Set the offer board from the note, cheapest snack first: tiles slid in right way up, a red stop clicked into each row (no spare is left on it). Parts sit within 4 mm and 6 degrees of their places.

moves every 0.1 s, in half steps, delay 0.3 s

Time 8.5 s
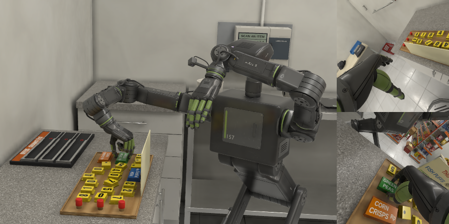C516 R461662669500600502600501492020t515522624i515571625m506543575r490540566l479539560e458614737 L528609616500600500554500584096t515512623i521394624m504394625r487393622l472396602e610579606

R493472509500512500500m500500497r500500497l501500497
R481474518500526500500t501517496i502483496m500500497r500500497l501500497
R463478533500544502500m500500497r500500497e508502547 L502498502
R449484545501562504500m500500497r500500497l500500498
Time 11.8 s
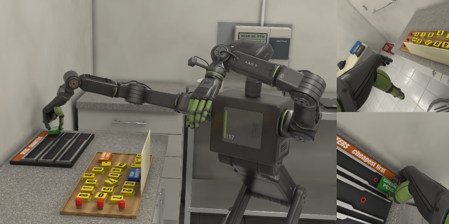C516 R381657733514599499401514508018t515524624i515570625m506545562r490543555l478542550e466624764 L528609616500600500554500584096t515512623i521394624m504394625r487393622l472396602e610579606

R499504492
R502508498
R502506500
R502504500
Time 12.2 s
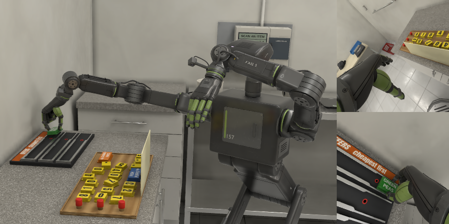C516 R380657732515599499401515509018t515524624i515570625m506545562r490543555l478542550e465623763 L528609616500600500554500584096t515512623i521394624m504394625r487393622l472396602e610579606

R499500496
R497498492501500504500
R500500490503500516500
R508502488503500528500
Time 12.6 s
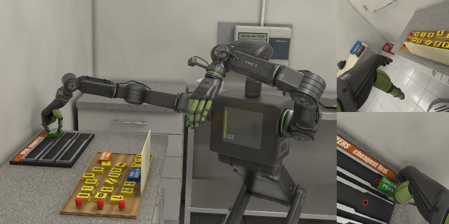C516 R380659732515599499402515509018t515524624i515570625m506545562r490543555l478542550e465623762 L528609616500600500554500584096t515512623i521394624m504394625r487393622l472396602e610579606

R508502488501500520500
R506500487t502513497i502488497
R504498489t500504499i500496499
R503498493t500499500i500501500
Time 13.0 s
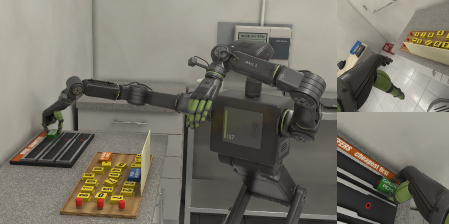C516 R380660729502600500400502509019t515523624i515569625m506545562r490543555l478542550e467626766 L528609616500600500554500584096t515512623i521394624m504394625r487393622l472396602e610579606

Rt500497500i500503500
Rt500495500i500505500
Rt500495500i500506500m500499505r500498504l500498504
Rt500497500i500506500m500498507r500499503l500499503
